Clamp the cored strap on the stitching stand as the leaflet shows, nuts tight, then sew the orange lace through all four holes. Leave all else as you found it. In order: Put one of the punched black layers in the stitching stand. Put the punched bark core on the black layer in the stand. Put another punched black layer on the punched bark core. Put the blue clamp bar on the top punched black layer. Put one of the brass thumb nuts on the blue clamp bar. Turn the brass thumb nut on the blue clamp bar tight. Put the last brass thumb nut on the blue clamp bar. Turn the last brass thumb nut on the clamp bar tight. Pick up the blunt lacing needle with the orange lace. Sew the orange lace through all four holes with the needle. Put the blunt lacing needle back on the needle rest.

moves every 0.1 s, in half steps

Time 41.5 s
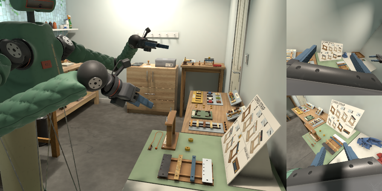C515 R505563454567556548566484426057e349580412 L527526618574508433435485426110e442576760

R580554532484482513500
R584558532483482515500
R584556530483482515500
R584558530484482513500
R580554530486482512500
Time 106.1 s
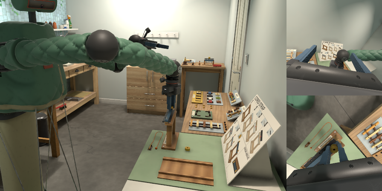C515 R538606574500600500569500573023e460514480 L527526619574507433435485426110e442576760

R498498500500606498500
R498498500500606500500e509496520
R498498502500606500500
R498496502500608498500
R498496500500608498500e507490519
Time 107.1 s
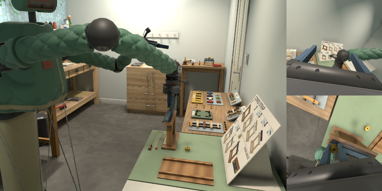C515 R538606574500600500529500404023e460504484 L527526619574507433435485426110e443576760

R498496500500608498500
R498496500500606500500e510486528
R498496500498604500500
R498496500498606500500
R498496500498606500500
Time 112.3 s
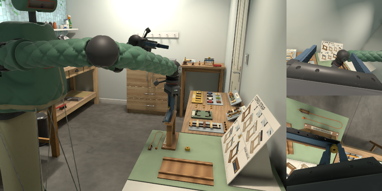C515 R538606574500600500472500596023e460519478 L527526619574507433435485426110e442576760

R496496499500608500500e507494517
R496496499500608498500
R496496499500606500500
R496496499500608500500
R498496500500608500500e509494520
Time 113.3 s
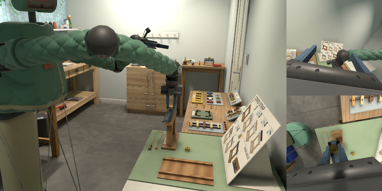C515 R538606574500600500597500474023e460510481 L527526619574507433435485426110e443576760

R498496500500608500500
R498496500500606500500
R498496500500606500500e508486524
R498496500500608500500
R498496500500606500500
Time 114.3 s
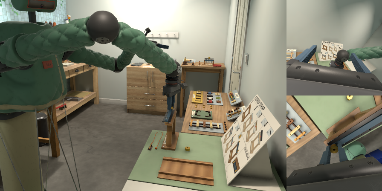C515 R538606574500600500436500423023e460498488 L527526619574507433435485426110e443576760

R498496500500606500500
R498496500500608500500
R498496500500606500500
R498496500500606500500
R498496500500600500511e508480540
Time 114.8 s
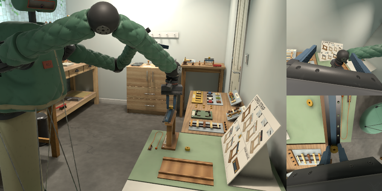C515 R538606574500600500401500511023e460490493 L527526619574507433435485426110e443576760

R498496500500562500500
hold
R497496495
hold
hold
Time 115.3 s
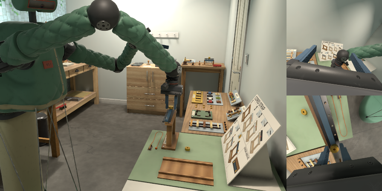C515 R538606574500600500404500530034e460486496 L527526619574507433435485426110e443576760

hold
hold
hold
hold
R496498499500454500500
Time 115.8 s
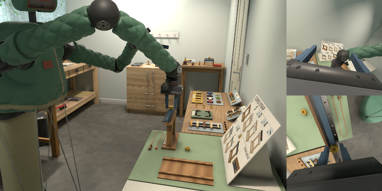C515 R538606574500600500404500529034e460486496 L527526619574507433435484426110e443576760

R496498497500406500500
R498500498500386500500
R498498498500384500500
R496498499500386500500
R496496499500386498500e508542489
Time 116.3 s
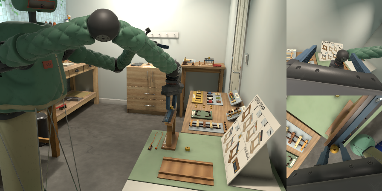C515 R538606574500600500422499437034e460496489 L527526618574507433435485426110e443576760

R496496499500386500500
R498496500500388500500
R498498498500388500500
R498498498502388500500e507538495
R496498497500390500500
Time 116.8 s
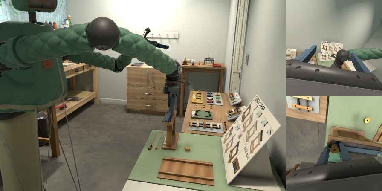C515 R538606574500600500526500403034e461503485 L527526619574507433435485426110e443576760

R496498499500392500500
R496498499500390500500
R498496500500390500500e508532503
R496496497500392500500
R496496497500388500500
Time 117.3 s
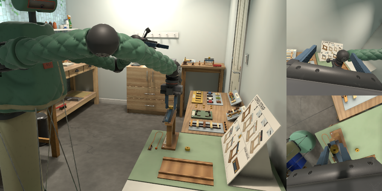C515 R538606574500600499596500472034e461509482 L527526619574507433435485426110e443576760

R496498497500392500500
R498498500502390500500e509528508
R498498500500390500500
R498496500500390500500
R496496499500390500500
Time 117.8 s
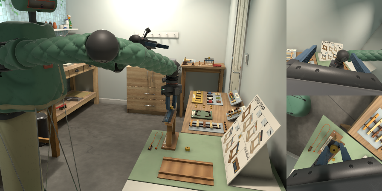C515 R538606574500600500574500568034e460514480 L527526619574507433435484426110e443576760

R496496497500390500500
R496498497500390500500e507520509
R498498498500390500500
R498496498500390500500
R498496498500388500500
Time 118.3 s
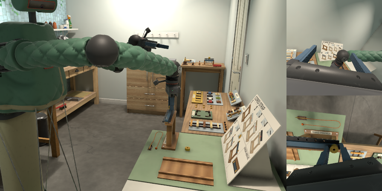C515 R538606574500600500480500598034e460518478 L527526619574507433435485426110e443576760

R496498499500396500466e508518512
R496498499500436500500
R496496499500478500500
hold
hold
R496496499500500500500
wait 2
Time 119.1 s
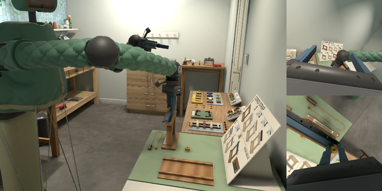C515 R538607574500600500444500583023e460519478 L527526619574507433435485426110e442576760

R496496499500544500500
R496496499500590500500
R496496499500608500500
R496496499500608500500
R496496499500608500500e509492520
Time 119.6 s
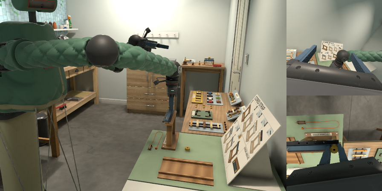C515 R538607574500600500513500599023e460518478 L527526619574507433435485426110e442576760

R496496499500608500500
R498496500500606500500
R498496500500606500500
R498496500500606500500
R498496500500606500500e509494520
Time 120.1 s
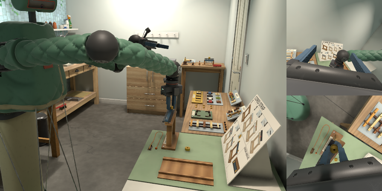C515 R538607574500600500590500543023e460514480 L527526619574507433435485426110e442576760

R498496500500608500500
R498496500500608500500
R498496500500608500500e509492522
R498494500500608500500
R498494500500608500500
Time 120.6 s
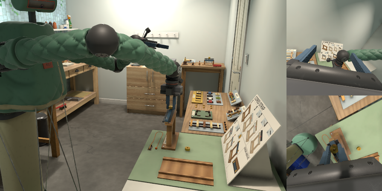C515 R538607574500600500585500447023e460509482 L527526619574507433435485426110e442576760

R498494500500608500500e510492524
R498494500500606500500
R498494500500606500500
R498494500500608500500e508486526
R498494500500608500500
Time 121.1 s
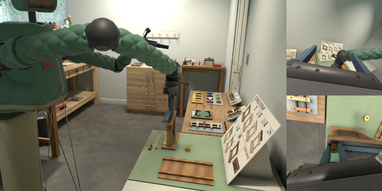C515 R538607574500600500501500400023e460503485 L527526619574507433435485426110e442576760

R498494500500608500500
R498494500500606500500
R498494500500606500500e509486530
R498494500500606500500
R498494500500608500500
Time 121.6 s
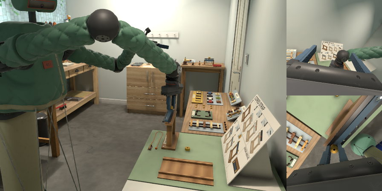C515 R538607574500600500416500446023e460495489 L527526619574507433435485426110e443576760

R498494500500606500500e508482536
R498494500500606500500
R498494500500600500511
R498494500500562500500
R498494498500524500500
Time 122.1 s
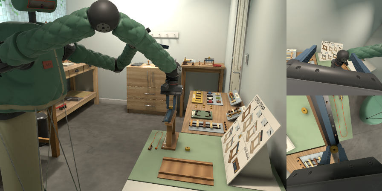C515 R538607574500600500404500528024e460487495 L527526619574507433435485426110e443576760

hold
R496498497
hold
hold
hold
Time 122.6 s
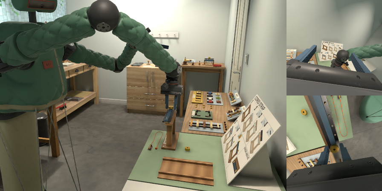C515 R538607574500600500405500530034e460487495 L527526619574507433435485426110e443576760

R496498499500452500500
R496498499500404500500
R497498495500388500500
R498496498500386500500e510548487
R498498500500388500500
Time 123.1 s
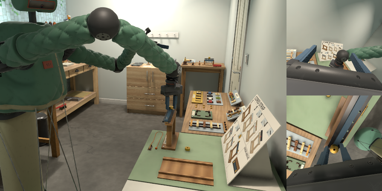C515 R538607574500600500416500445034e460495490 L527526618574507433435485426110e443576760

R498496500500388500500
R496498497500390500500
R496498499500388498500e509540495
R496498499500390500500
R498496498500392500500
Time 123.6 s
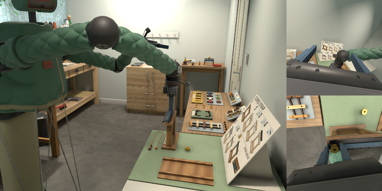C515 R538607574500600499504499400034e461502485 L527526619574507433435485426110e443576760

R498498498502390500500e509540497
R496498497500390500500
R496498499500390500500
R496498499500390500500
R498496498500390500500e508532503
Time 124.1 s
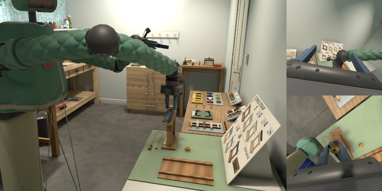C515 R538607574500600500582500443034e461509482 L527526619574507433435485426110e443576760

R498496498500390500500
R496498499500390500500
R496498499500392500500e507530505
R498496498500392500500
R498496500500390500500e507526507
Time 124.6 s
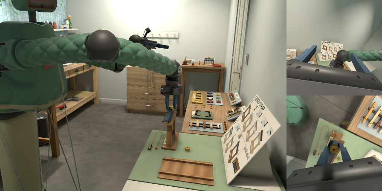C515 R538607574500600500591500541034e460514480 L527526619574507433435485426110e442576760

R496498499500390500500
R496496499500390500500
R496496497500390500500e507524507
R498498498500392500500
R498498498500388500500
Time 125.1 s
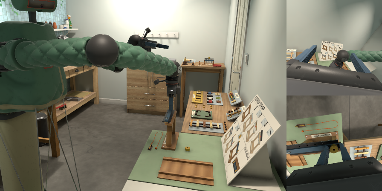C515 R538607574500600500502500600034e460518478 L527526619574507433435485426110e443576760

R496498497500388502500e508522512
R496498497500394500466
R498496500500430500500
hold
hold
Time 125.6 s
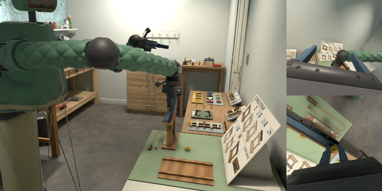C515 R538607574500600500443500582023e460520478 L527526619574507433435485426110e442576760

hold
hold
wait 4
R498498502500544498500
R498498502500588498500e508500515
R496498501500606500500
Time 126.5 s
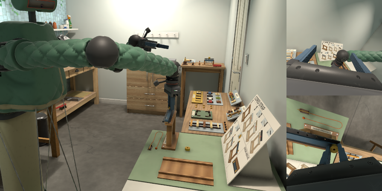C515 R538607574500600500482500598023e460519478 L527526618574507433435485426110e442576760

R496498501500606500500
R496498501500608500500e507494517
R496498501500608500500
R496498501500606500500
R496498501500608500500
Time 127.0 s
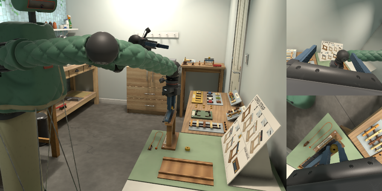C515 R538607574500600500573500568023e460516479 L527526619574507433435485426110e442576760

R498498502500610500500
R498496502500606500500e509494520
R498496502498610500500
R497496504498608500500
R497496504500608500500e509492522
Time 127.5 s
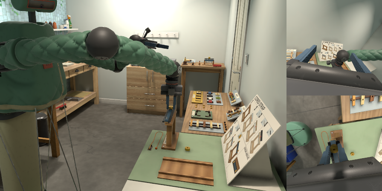C515 R538607574500600499597500476023e461512481 L527526619574507433435485426110e442576760

R498496502500608498500
R498496502500610498500
R498496502500610498500e509490522
R500496502500610498500
R500496502500608498500
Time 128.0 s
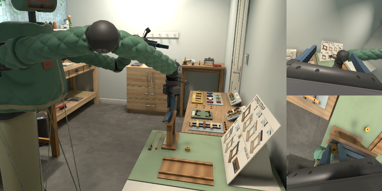C515 R538607574500600500542500409023e461506484 L527526619574507433435485426110e442576760

R500496502500610498500
R498496502500610498500e508486526
R498496502500610498500
R496496501500614500500
R496496501500612500500e509486530
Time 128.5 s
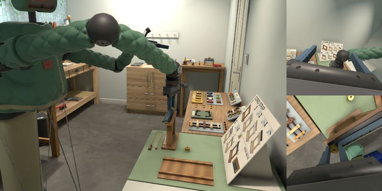C515 R538607574500600500447500415025e461500487 L527526619574507433435485426110e442576760

R498496502500612500500
R498496502500610498500
R498496502500612498500e507480534
R498496500500610500500
R498496498500604500500
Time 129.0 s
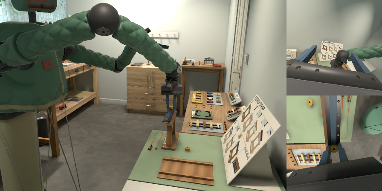C515 R538607575500600499401500510024e460491493 L527526619574507433435484426110e443576760

R498496498500562500500
R496496497500526500500
hold
hold
R497496495500502500511
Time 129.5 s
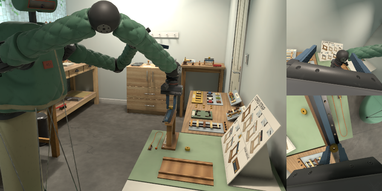C515 R538607575500600500404500529024e460489495 L527526619574507433435485426110e443576760

hold
hold
hold
hold
hold
hold
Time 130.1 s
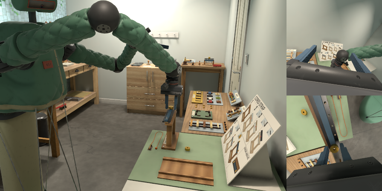C515 R538607574500600499404500530035e460489495 L527526619574507433435485426110e443576760

R496488499
R496476497500498498508
R499466492500486498500
R503462484500470500500
R509472471500448500500
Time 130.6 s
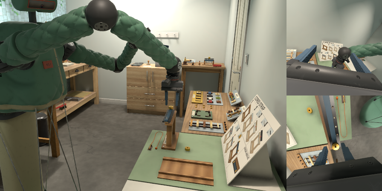C515 R539600572500600500401500514043e458487492 L527526619574507433435485426110e443576760

R513484460500426500500
R514494452500412500500
R516496450500404500500e503546470
R516498450500404500500
R516498452500404500500
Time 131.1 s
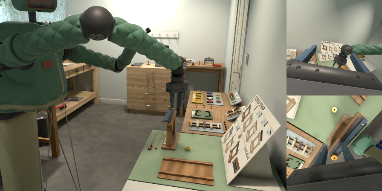C515 R544599560500600500423500436043e456494481 L527526619574507433435485426110e443576760

R513506456500404500500
R513514458500404500500
R512524462500406500500e508552489
R510534465500406500500e509554493
R510536467500404500500e507554493
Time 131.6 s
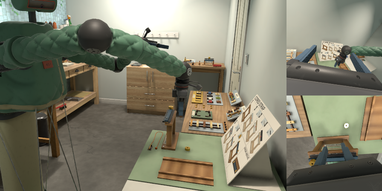C515 R548606549500600500502500400043e455505474 L527526619574507433435485426110e442576760

R510536465500402500500
R510534465500402498500
R510538467500406498500
R510536467500406500500
R510536467500404500500e508548503
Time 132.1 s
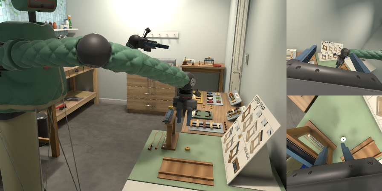C515 R551616541500600500579500439043e455517469 L527526619574507433435485426110e442576760

R510538467500402500500e507544505
R510536465500402500500
R510536467500406500500
R509534469500414500500
R506534475500430500500
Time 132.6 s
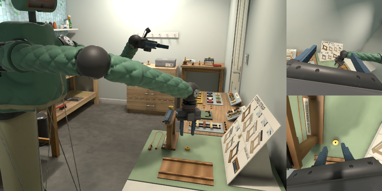C515 R555627532500600500598501520043e454527467 L527526619574507433435485426110e442575760

R503532482500450498500
R499524492500474498500
R499512496
R498504500
hold
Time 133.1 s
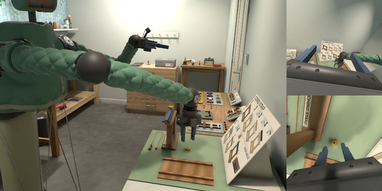C515 R555632531500600500593500536043e454531466 L527526619574507433435485426110e442575760

hold
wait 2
R496514497
R497532495
R497546495e516538525
R499546496500500500500e516536527
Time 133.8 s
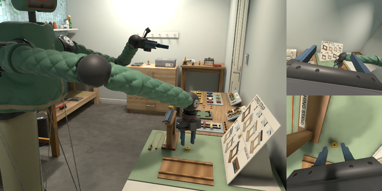C515 R555639530500600500593500536043e455535467 L527526619574507433435485426110e442576760

R498538498
R498522500
hold
R498498500
hold
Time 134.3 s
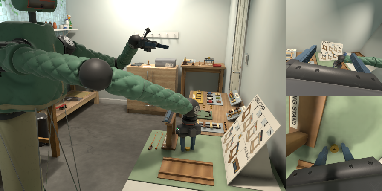C515 R555645530500600500593500536043e456538469 L527526619574507433435485426110e442575760

hold
R498496498500500500460
R496496497500500500460
R496496499500500500460
R498498500500500500467
hold
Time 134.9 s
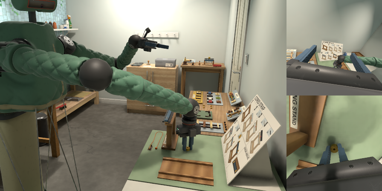C515 R555645530500600500593500536023e456538469 L527526619574507433435485426110e442575760

hold
hold
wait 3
R496486499500498500500
R494472499500494500500
R490444500500478498500
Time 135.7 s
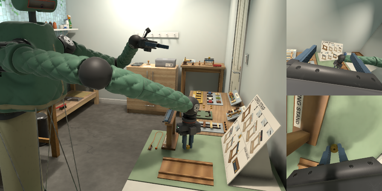C515 R555641530500600500592500540023e455537468 L527526619574507433435484426110e442576760

R484422501500460500500
R477406504500442500500
R473398506500428500500
R470396507500420500500e493460491
R471394505500416502500e489456490
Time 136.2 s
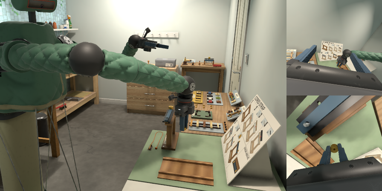C515 R549616532501600500552500586023e450524461 L527526619574507433435485426110e442576760

R468398507500418502500e491462492
R464400508500416502500e487462490
R451426512500420502500
R439446516500422500500
R434480517502434500500
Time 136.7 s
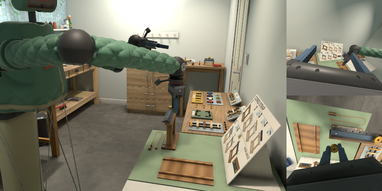C515 R538597535501600499486501599023e444513454 L527526619574507433435485426110e442576760

R439496516502446502500
R460506510500468502500
R481504505500486500500
R492502501
hold
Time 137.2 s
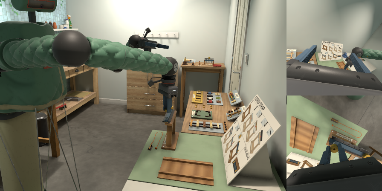C515 R530598538500600500459500591023e441514450 L527526619574507433435484426110e442576760

hold
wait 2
R498506498
R498518498e512510512
R496524497e512512512
R496524499e514520512
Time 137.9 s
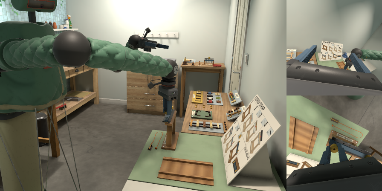C515 R530600538500600500459500591023e441514451 L527526619574507433435485426110e442576760

R496520499
R496514497
R496510497
R496508499
hold
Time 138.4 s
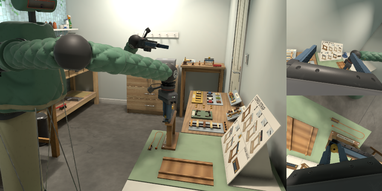C515 R530605537500600500459500591023e442517451 L527526619574507433435485426110e442576760

hold
R496500499500544500500
R496500499500588500500
R496500499500604500500e512500514
R496500499500608500500
